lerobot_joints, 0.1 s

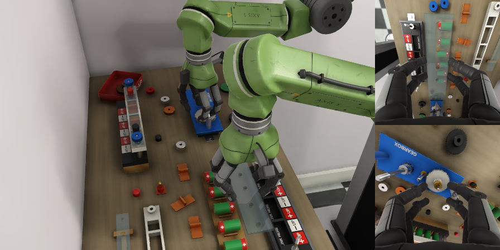R joints -5 -8 23 85 136 125 23, 443 -166 69, 0 0 -100, -47 88 0, 38, tips 19 -27 146, 18 27 147, -18 26 146, -18 -26 146. L joints -5 -24 53 80 126 141 -49, 425 166 150, -1 0 -100, 100 0 -1, 38, tips 18 27 146, 18 -27 146, -18 -27 146, -18 27 146. Torso joints 834. Base. Camera 587 585 683, -11 -74 -66, -98 17 -3
{"right_j1.pos": -4.9, "right_j2.pos": -7.7, "right_j3.pos": 22.9, "right_j4.pos": 85.3, "right_j5.pos": 136.3, "right_j6.pos": 125.2, "right_j7.pos": 22.9, "right_grip.pos": 30, "right_thumb_x.pos": 18.7, "right_thumb_y.pos": -26.7, "right_thumb_z.pos": 146.3, "right_index_x.pos": 18.4, "right_index_y.pos": 27.3, "right_index_z.pos": 146.8, "right_middle_x.pos": -18.4, "right_middle_y.pos": 26.5, "right_middle_z.pos": 146.2, "right_ring_x.pos": -18.4, "right_ring_y.pos": -26.3, "right_ring_z.pos": 146.4, "left_j1.pos": -4.9, "left_j2.pos": -23.6, "left_j3.pos": 52.8, "left_j4.pos": 79.8, "left_j5.pos": 125.9, "left_j6.pos": 140.6, "left_j7.pos": -49.5, "left_grip.pos": 30, "left_thumb_x.pos": 18.4, "left_thumb_y.pos": 27.1, "left_thumb_z.pos": 146.2, "left_index_x.pos": 18.4, "left_index_y.pos": -27.2, "left_index_z.pos": 146.3, "left_middle_x.pos": -18.4, "left_middle_y.pos": -27.1, "left_middle_z.pos": 146.3, "left_ring_x.pos": -18.4, "left_ring_y.pos": 27.3, "left_ring_z.pos": 146.3, "t1.pos": 834.2, "forward.pos": 0.0, "left.pos": 0.0, "turn_left.pos": 0.0}

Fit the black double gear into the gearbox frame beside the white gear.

{"right_j1.pos": -4.9, "right_j2.pos": -8.5, "right_j3.pos": 24.9, "right_j4.pos": 86.2, "right_j5.pos": 134.1, "right_j6.pos": 128.7, "right_j7.pos": 20.8, "right_grip.pos": 31, "right_thumb_x.pos": 18.7, "right_thumb_y.pos": -26.6, "right_thumb_z.pos": 146.3, "right_index_x.pos": 18.4, "right_index_y.pos": 27.4, "right_index_z.pos": 146.8, "right_middle_x.pos": -18.4, "right_middle_y.pos": 26.7, "right_middle_z.pos": 146.2, "right_ring_x.pos": -18.4, "right_ring_y.pos": -26.3, "right_ring_z.pos": 146.3, "left_j1.pos": -4.9, "left_j2.pos": -23.7, "left_j3.pos": 52.8, "left_j4.pos": 79.9, "left_j5.pos": 125.9, "left_j6.pos": 140.6, "left_j7.pos": -49.5, "left_grip.pos": 19, "left_thumb_x.pos": 18.4, "left_thumb_y.pos": 12.8, "left_thumb_z.pos": 142.0, "left_index_x.pos": 18.4, "left_index_y.pos": -6.5, "left_index_z.pos": 139.5, "left_middle_x.pos": -18.4, "left_middle_y.pos": -6.3, "left_middle_z.pos": 139.5, "left_ring_x.pos": -18.4, "left_ring_y.pos": 6.8, "left_ring_z.pos": 140.0, "t1.pos": 834.2, "forward.pos": 0.0, "left.pos": -0.1, "turn_left.pos": 0.0}
